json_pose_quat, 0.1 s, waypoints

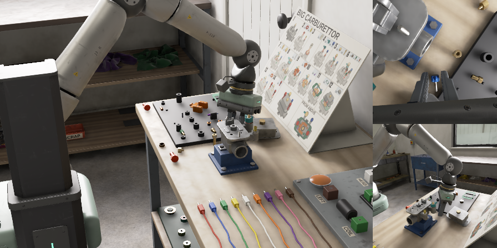R 134 -513 875, -16 21 -97, 79 62 0, 22. Camera -1285 -23 1649, 87 -22 -44, -26 -96 -3
{"arm": {"position": [0.134, -0.513, 0.875], "rotation": [0.119, -0.433, -0.892, -0.057], "gripper": 0.022}}

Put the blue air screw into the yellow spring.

{"arm": {"position": [0.134, -0.513, 0.867], "rotation": [0.115, -0.436, -0.891, -0.059]}}
